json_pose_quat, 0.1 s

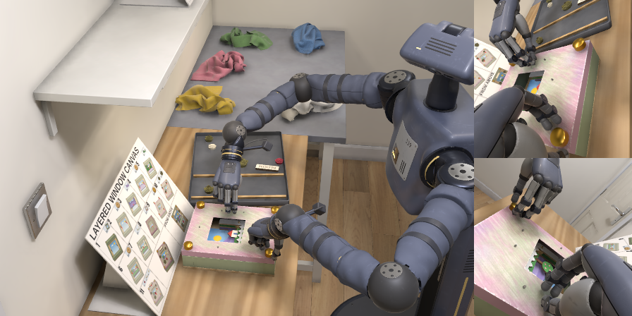R 566 -77 86, 7 26 -96, 21 94 27, 3, tips 15 39 124, 24 56 125, 6 56 126, -10 40 66, -21 39 60. L 478 105 87, 0 1 -100, -45 89 0, 32, tips 15 -23 125, 24 -70 125, 6 -70 125, -10 -41 65, -21 -39 59. Base. Camera 624 1170 1165, -5 -81 -59, -100 7 -2
{"right": {"position": [0.566, -0.077, 0.086], "rotation": [0.022, 0.108, 0.985, 0.136], "gripper": 0.003, "thumb": [0.015, 0.039, 0.124], "index": [0.024, 0.056, 0.125], "middle": [0.006, 0.056, 0.126], "ring": [-0.010, 0.040, 0.066], "little": [-0.021, 0.039, 0.060]}, "left": {"position": [0.478, 0.105, 0.087], "rotation": [0.003, -0.230, 0.973, 0.002], "gripper": 0.032, "thumb": [0.015, -0.023, 0.125], "index": [0.024, -0.070, 0.125], "middle": [0.006, -0.070, 0.125], "ring": [-0.010, -0.041, 0.065], "little": [-0.021, -0.039, 0.059]}, "base": [0.000, 0.000, 0.000]}

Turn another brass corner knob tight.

{"right": {"position": [0.566, -0.079, 0.071], "rotation": [0.018, 0.108, 0.985, 0.132], "gripper": 0.023, "thumb": [0.014, 0.019, 0.127], "middle": [0.006, 0.057, 0.126], "little": [-0.022, 0.039, 0.060]}, "left": {"position": [0.480, 0.105, 0.085], "rotation": [0.003, -0.351, 0.936, 0.003], "gripper": 0.031, "ring": [-0.010, -0.040, 0.065], "little": [-0.021, -0.040, 0.059]}}
